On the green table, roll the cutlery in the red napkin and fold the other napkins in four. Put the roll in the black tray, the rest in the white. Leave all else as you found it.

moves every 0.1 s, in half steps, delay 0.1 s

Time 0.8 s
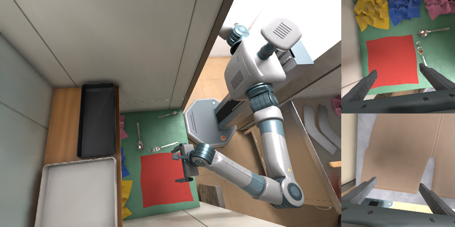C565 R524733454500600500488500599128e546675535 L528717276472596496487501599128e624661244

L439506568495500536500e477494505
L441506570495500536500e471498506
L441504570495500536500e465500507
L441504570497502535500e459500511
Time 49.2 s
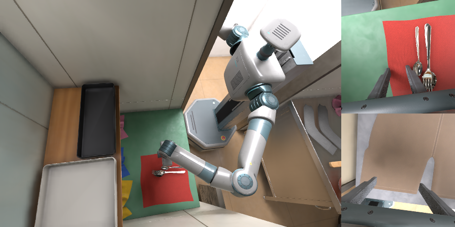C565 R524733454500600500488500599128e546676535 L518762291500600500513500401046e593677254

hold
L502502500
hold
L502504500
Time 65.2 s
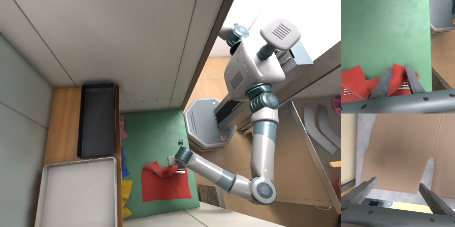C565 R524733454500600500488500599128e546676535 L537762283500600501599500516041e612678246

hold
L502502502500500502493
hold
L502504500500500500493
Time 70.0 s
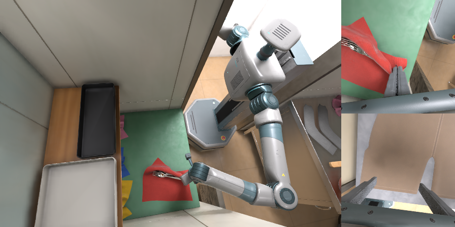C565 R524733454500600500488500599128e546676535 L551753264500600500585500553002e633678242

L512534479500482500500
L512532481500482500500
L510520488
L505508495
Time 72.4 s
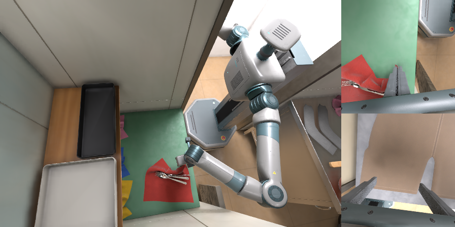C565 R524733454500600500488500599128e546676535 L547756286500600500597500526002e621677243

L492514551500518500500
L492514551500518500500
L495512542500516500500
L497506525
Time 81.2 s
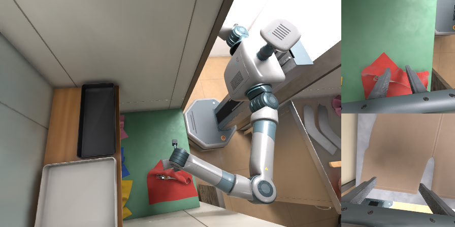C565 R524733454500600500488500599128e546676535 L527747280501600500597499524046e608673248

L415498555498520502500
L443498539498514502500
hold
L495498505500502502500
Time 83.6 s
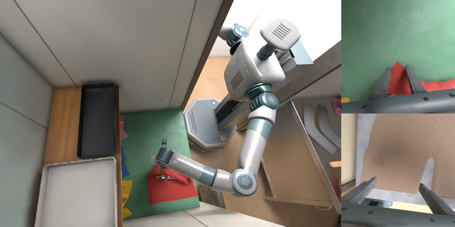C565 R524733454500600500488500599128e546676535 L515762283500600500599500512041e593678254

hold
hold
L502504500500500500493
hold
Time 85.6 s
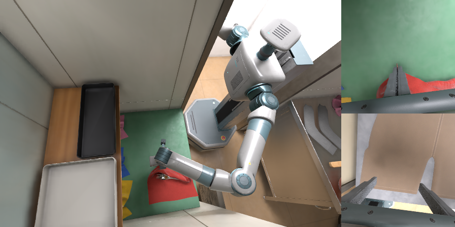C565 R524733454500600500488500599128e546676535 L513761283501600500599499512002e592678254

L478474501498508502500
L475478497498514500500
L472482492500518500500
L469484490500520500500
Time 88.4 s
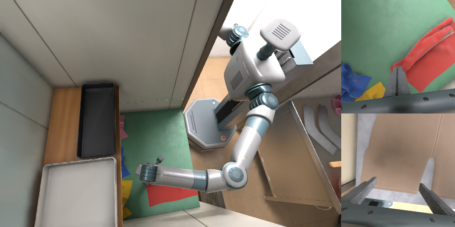C565 R524733454500600500488500599128e546676535 L498749262501600500589499454002e583675260

L510500471498510500500
L510504471498512500500
L510508471500512500500
L510512471500512502500
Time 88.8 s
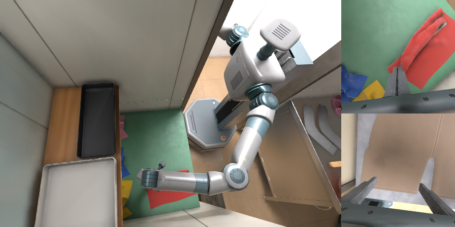C565 R524733454500600500488500599128e546676535 L499750257501600499585499448002e584675259

L510514471500512502500
L511514473500514500500
L509514476500512500500
L510518478498508500500
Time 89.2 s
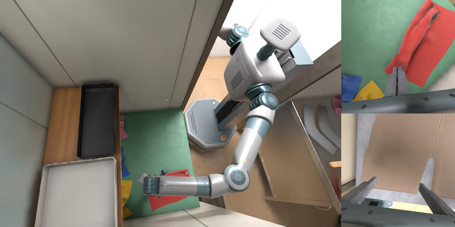C565 R524733454500600500488500599128e546676535 L501753251500600500581500441002e586677258

L508522482
L508524482
L507522484500500500500e493506506
L506514491
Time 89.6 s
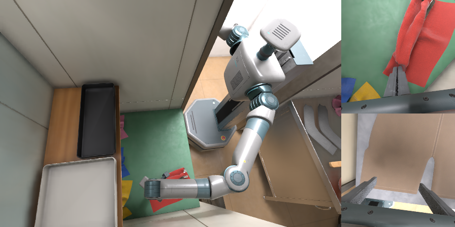C565 R524733454500600500488500599128e546676535 L502757248500600499579499439002e587679257

hold
L502498502
hold
hold
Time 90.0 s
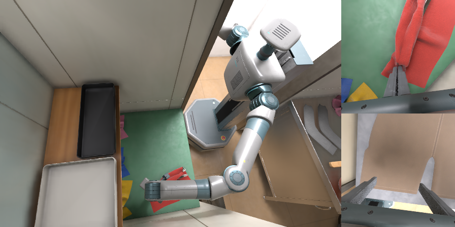C565 R524733454500600500488500599128e546676535 L503759247500600499579499439002e587679257

hold
L508502500
L512506499
L512506499
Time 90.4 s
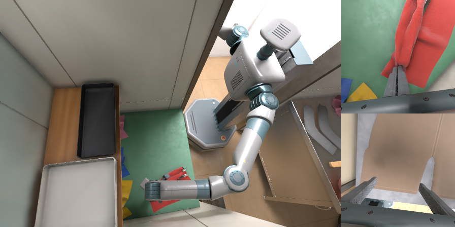C565 R524733454500600500488500599128e546676535 L503759247500600499579499439002e587679257

hold
hold
hold
hold
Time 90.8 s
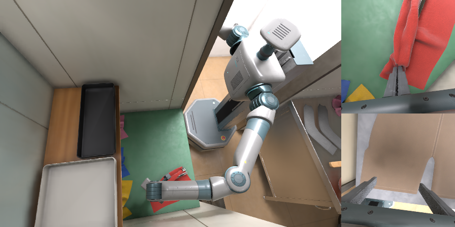C565 R524733454500600500488500599128e546676535 L504760247500600499579499439002e588680257

L502498502500500500510
L502498502500500500507
L502498502500500500505
hold
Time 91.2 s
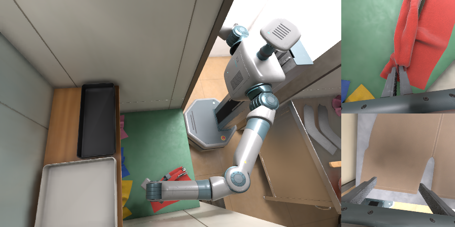C565 R524733454500600500488500599128e546676535 L504760247501600500579499439008e588680257

hold
hold
L502498502500500500509
L502496502
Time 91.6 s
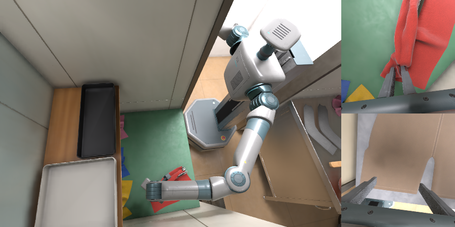C565 R524733454500600500488500599128e546676535 L504760247501600500579499439027e588680257

L502492502
L502486500
L502480500
L504472501
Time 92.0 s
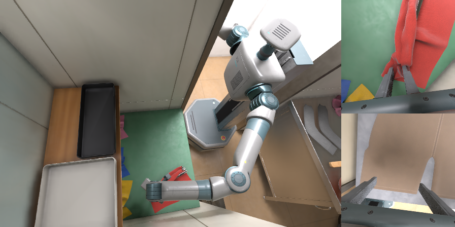C565 R524733454500600500488500599128e546676535 L504759246501600500579499439026e588679257

L505464505500500500512
L510454508
L514446516500500500513
L521442524
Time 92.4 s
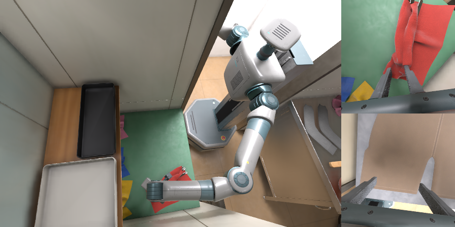C565 R524733454500600500488500599128e546676535 L505753247501600500579499439050e589677256

L529442533500502502507
L541450547499512504500
L549460557496524509507e560480473
L558470570496530511500e566486472
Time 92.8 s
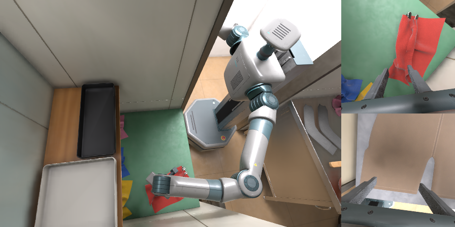C565 R524733454500600500488500599128e546676535 L510743253498600499577500436064e596674253

L561474577496532511507
L564478581496534511500
L564478582496534511507
L564478582496534511500
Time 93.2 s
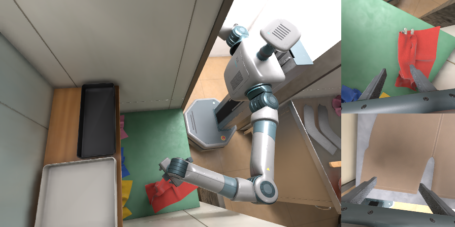C565 R524733454500600500488500599128e546676535 L521739267490599496562503422078e609672247

L565478584496534511507
L565480584496534511500
L562480579496532511500
L544486554
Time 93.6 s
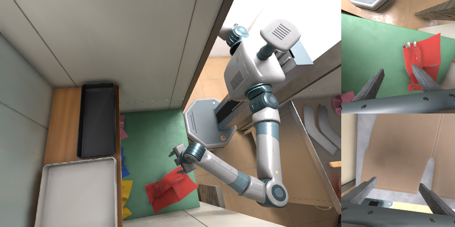C565 R524733454500600500488500599128e546676535 L533735282482598496544504410085e619673244

L522492528500510502500
hold
hold
hold
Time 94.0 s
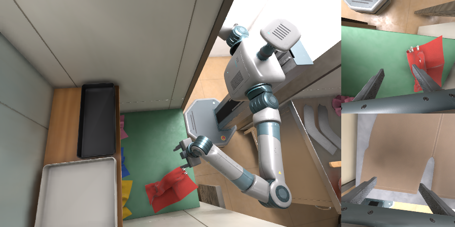C565 R524733454500600500488500599128e546676535 L537734287480598497538505407085e622673243

hold
hold
R502500502e500500498 Le496490501
Re500498498 L500500500e498490498
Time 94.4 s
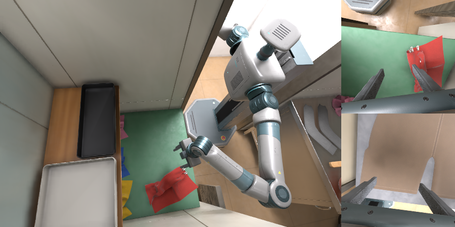C565 R524733454500600500488500599128e546676535 L537734287480598497538505407085e622673243

Le496484501
Re500492500 Le496484501
Re500490500 Le496482501
Re500486500 Le496480499
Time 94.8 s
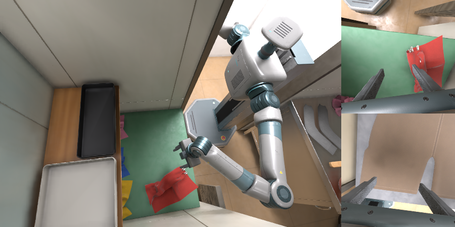C565 R524733454500600500488500599128e546675535 L536734286480598497538505407085e622671243

Re500486500 Le498478498
Re498486500 Le498476498
Re500484500 Le496472501
R500500502e500484500 Le496472499
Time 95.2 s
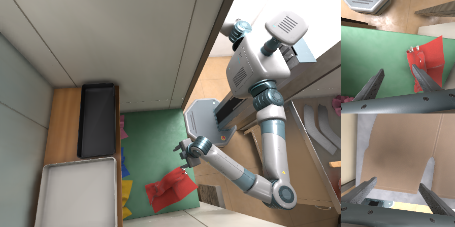C565 R524733454500600500487500599128e546672535 L536734286480598497538505407085e622667243

Re500480500 Le494468499
Re500476500 L503498504e494466499
Re500476500 Le492462500
Re500478498 Le492464500
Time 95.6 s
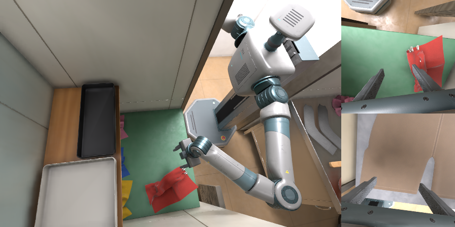C565 R524733454500600500487500599128e546668536 L536734286480598497538505407085e622661243

Re500480498 Le492464500
Re502480498 Le492468500
Re502480498 Le492468502
Re502476498 Le490464502
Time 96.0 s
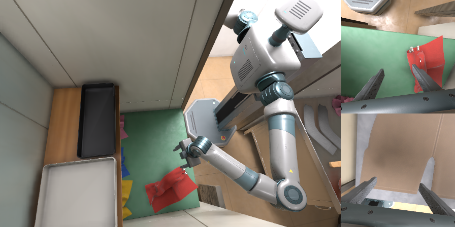C565 R524733454500600500488500599128e546664536 L537735287480598497538505407085e621655243

Re501476496 Le488462502
Re501474496 Le488460502
Re501474496 Le486460503
Re501474496 Le486462503
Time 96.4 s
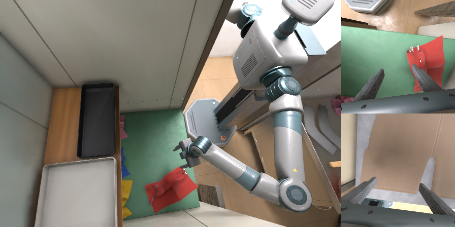C565 R524733454500600500487500599128e547660535 L537735286480598497538505407085e620648244

Re501476496 Le486464503
Re501476496 Le486466503
Re501478494 Le487466505
Re501476494 Le485466505
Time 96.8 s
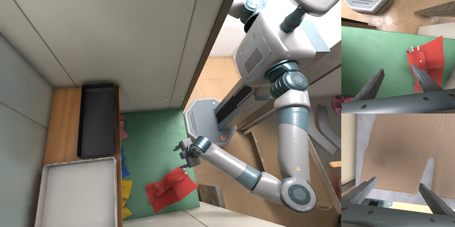C565 R524733454500600500488500599128e547655535 L537735287480598497537505407085e618641244

Re501476494 Le485466505
Re501478494 L502496502e485470505
R502496502e501482494 Le487474505
Re501486496 Le489480504
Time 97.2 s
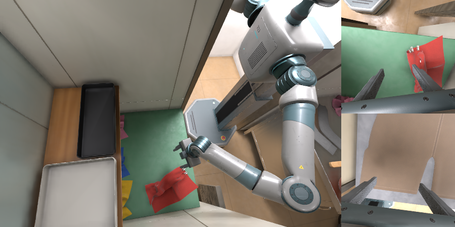C565 R524733454500600500487500599128e547651534 L536734286480598497538505407085e615635245

Re499488496 Le491484504
Re499490496 Le491488504
hold
Re499494496 Le493492504
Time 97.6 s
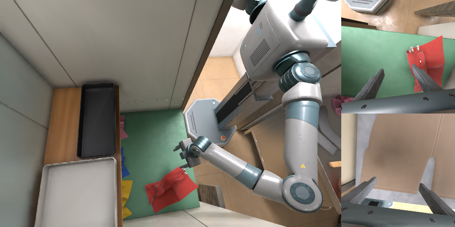C565 R524733454500600500487500599128e548648533 L537734286480598497537505407085e614632245

hold
hold
hold
hold
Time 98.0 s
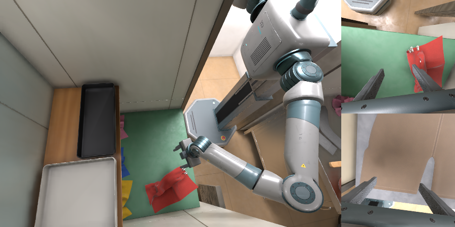C565 R524733454500600500487500599128e548647533 L537734286480598497537505407085e614631246

R517508494499500513489 L506502501498502511500
R532518489497500523477 L512508499496504519500
R548526486496500529500 L518512498495506524500
R550526485494500532489 L520512500493506526500
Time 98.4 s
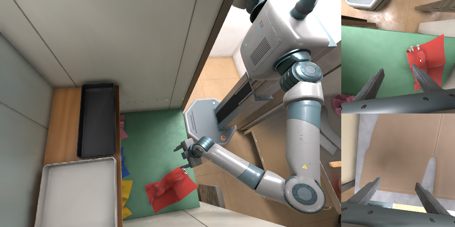C565 R527736452492600499487500599105e549649534 L537736286473596496536506407085e616632245

R550526483494500532500 L518512500493506526500
R546526484494500532489 L516514501493506526500
R546526484496500531500 L516514499495506526500
R546526484497500533488 L518512498495506526500
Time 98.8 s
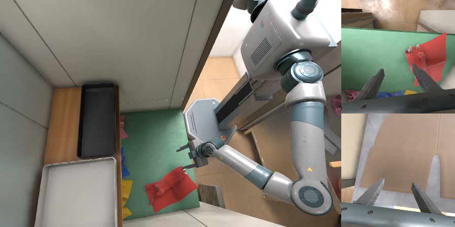C565 R536741449472596497488500599083e553658535 L541738286458590493531507405085e624634243

R548524484495500534500e525566482 L518512500495506526500
R548524484495500534489 L518510500493506526500
R548524484494500532500 L518512500493506526500
R544522485496500529500 L516510501495506526500
